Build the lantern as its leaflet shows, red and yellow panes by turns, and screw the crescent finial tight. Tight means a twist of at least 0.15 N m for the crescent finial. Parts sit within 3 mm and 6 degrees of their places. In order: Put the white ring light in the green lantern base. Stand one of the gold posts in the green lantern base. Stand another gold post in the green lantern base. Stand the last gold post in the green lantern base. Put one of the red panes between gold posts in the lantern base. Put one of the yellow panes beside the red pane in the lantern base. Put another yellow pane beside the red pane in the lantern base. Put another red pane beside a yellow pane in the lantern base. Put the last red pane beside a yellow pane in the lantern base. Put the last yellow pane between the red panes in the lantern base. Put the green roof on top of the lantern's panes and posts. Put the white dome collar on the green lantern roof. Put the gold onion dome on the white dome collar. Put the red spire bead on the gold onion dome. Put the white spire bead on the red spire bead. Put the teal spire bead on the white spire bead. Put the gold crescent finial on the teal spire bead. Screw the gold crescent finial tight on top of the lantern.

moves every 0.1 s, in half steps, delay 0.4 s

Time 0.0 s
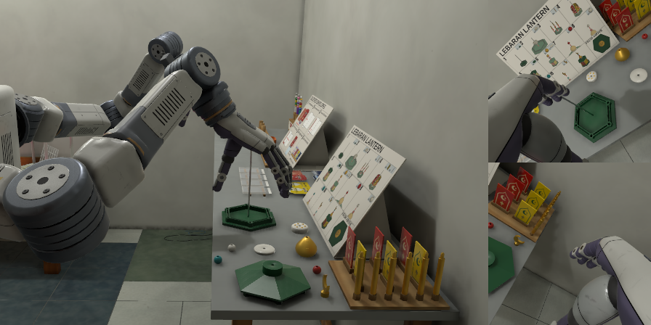C516 R508571444500600500600500501096t515488623i521606624m504606625r487607622l472604602e450557375 L477565556500600500400500499096t515512623i521394624m504394625r487393622l472396602e406572595

hold
R500496500 L500496500
R500484500e500484500 L500484500e500484500
R500468500e500468500 L500468500e500468500
R500454500e500454500 L500454500e501456498
R498444499e501448503 L498444499e505450498
R500446500e501450503 L500446500e505452498
R500454500e500456500 L500454500e503456499
R500460500e500458500 L500460500e500458500
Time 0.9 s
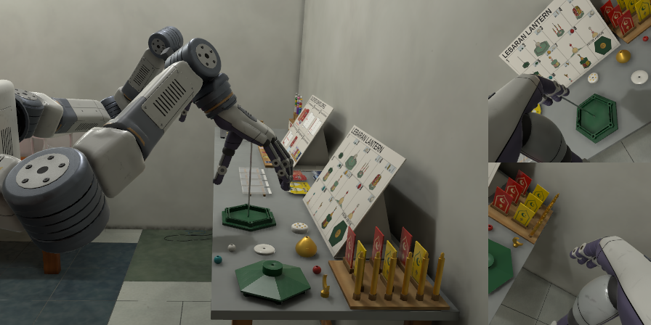C516 R508567444500600500600500501096t515488623i521606624m504606625r487607622l472604602e450554375 L477561556500600500400500499096t515512623i521394624m504394625r487393622l472396602e406569594

R500460500e500460500 L500460500e500458500
R500460500e500460500 L500460500e500460500
R500460500e500460500 L500460500e500460500
R500462500e500460500 L500462500e500460500
R500464500e500462500 L500464500e498462499
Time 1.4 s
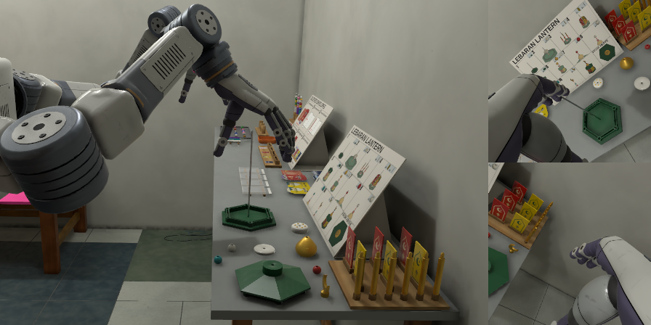C516 R508554444500600500600500501096t515488623i521606624m504606625r487607622l472604602e450542375 L477548556500600500400500499096t515512623i521394624m504394625r487393622l472396602e407557594

R500470500e499464497 L500470500e492462503
R500482500e499476497 L500482500e492472503
R500494500 L500494500
hold
hold
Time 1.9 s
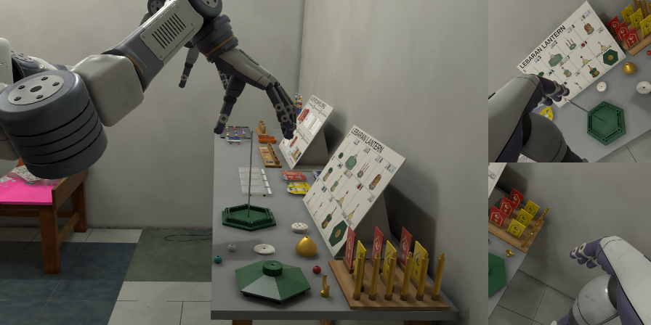C516 R508544444500600500600500501096t515488623i521606624m504606625r487607622l472604602e450532375 L477539556500600500400500499096t515512623i521394624m504394625r487393622l472396602e407547594

hold
hold
hold
R498500504502500501500
R498504510507500503500
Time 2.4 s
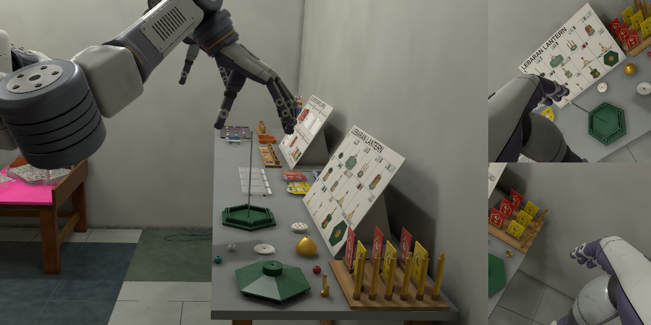C516 R508542444500600500600500501096t515488623i521606624m504606625r487607622l472604602e450529375 L477536556500600500400500499096t515512623i521394624m504394625r487393622l472396602e406544595

R496510518515502505500e499508497
R493514525525504509500e499510493
R489514534532504512500e498506490
R485514544541506516500e496510489
R481514553549510522500e493520486
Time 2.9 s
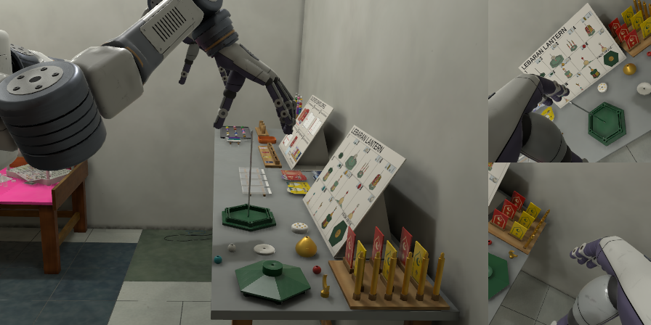C516 R507543445499600504600501501096t515488623i521606624m504606625r487607622l472604602e450529375 L477536556500600500400500499096t515512623i521394624m504394625r487393622l472396602e406544595

R476510557556514527500e493522486 Le500500500
R472502562561516534500e493522486
R468492560569520542500e489526480
R468480560576526551500e490526482
R471468555578530561500e487528479
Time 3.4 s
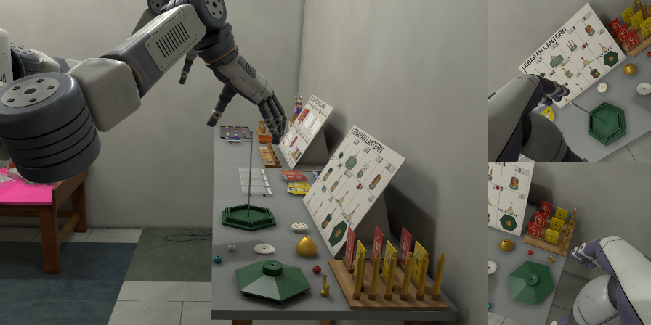C516 R503546457486592537599516497096t515488623i521606624m504606625r487607622l472604602e449532373 L477536556500600500400500499096t515512623i521394624m504394625r487393622l472396602e406543595

R476456548582532572500e486530478
R486442535584534582500e484532477
R499434522586536591500e482534477
R514432504586536602500e480536476
R532434483586536611500e481532478
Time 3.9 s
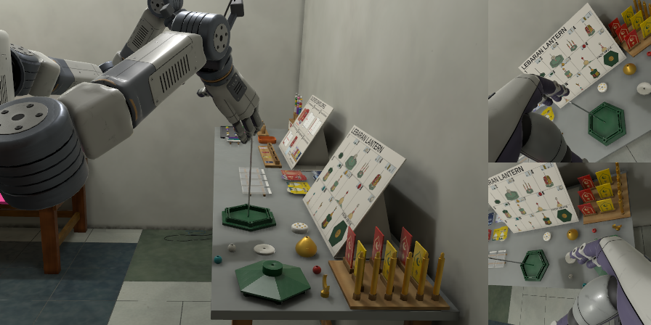C516 R495540474471541587582558501096t515488623i521606624m504606625r487607622l472604602e447539369 L477536556500600500400500499096t515512623i521394624m504394625r487393622l472396602e406544595

R549444465587534618500e479532478
R564458445589532623500e475532473
R576478429589530628500e474534475
R583502417590528631500e473534477
R585528409591526629500e473532477
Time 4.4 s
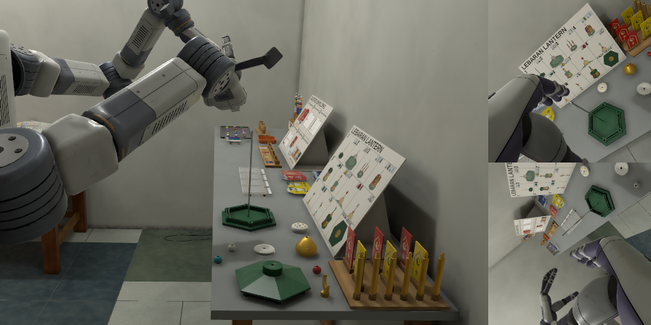C516 R499520476506455589518588543096t515488623i521606624m504606625r487607622l472604602e443546363 L477536556500600500400500499096t515512623i521394624m504394625r487393622l472396602e406544595

R584556402593526630500
R575580402593526625500
R561596407594526619500
R547612409592530613500
R530624415589532610500e471522481
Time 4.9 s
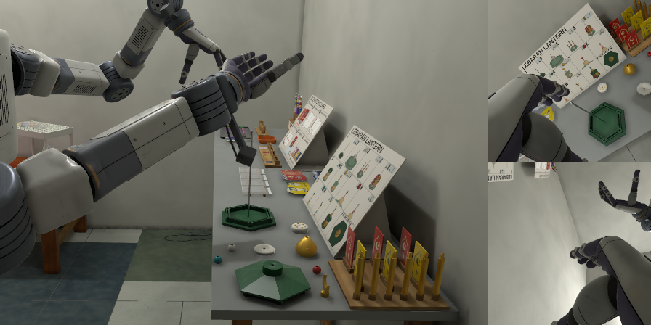C516 R522520455584459534468513594096t515488623i521606624m504606625r487607622l472604602e437554357 L477536556500600500400500499096t515512623i521394624m504394625r487393622l472396602e406544595

R512626424584534601500e474514480
R497628433578538594500e475514482
R485626441574540590500e476516485
R473618448566540582500e478512486
R465608456557540574500e480510487
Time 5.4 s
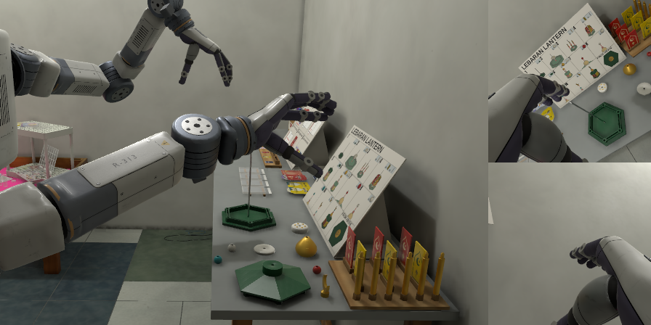C516 R535550431590542510524431568096t515488623i521606624m504606625r487607622l472604602e429560352 L477536556500600500400500499096t515512623i521394624m504394625r487393622l472396602e406544595

R461596460548540568500e482506487
R459584464541538560500e483506488
R457576468535536553500e483504488
R460562471528532545500
R464550477520526538500
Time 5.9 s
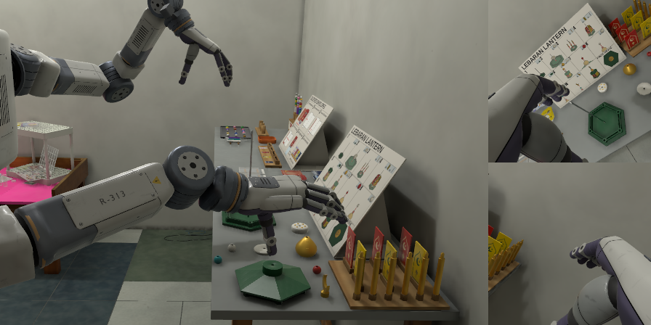C516 R528582417547584526586450507096t515488623i521606624m504606625r487607622l472604602e423564348 L477536556500600500400500499096t515512623i521394624m504394625r487393622l472396602e406544595

R471538482515520531500
R479526488510514522500
R488514492504510511500
R495506498500504504500
hold
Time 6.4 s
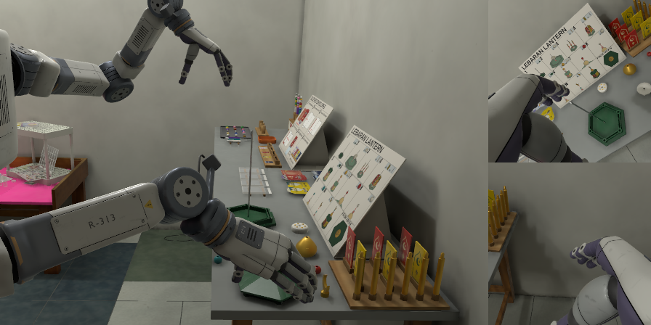C516 R518598411521589540596489474096t515488623i521606624m504606625r487607622l472604602e419565345 L477536556500600500400500499096t515512623i521394624m504394625r487393622l472396602e406544595

hold
hold
Rm500499500
Ri498500500m500485500r500492501l500498501
Ri496500500m500453485r500462496l502480507
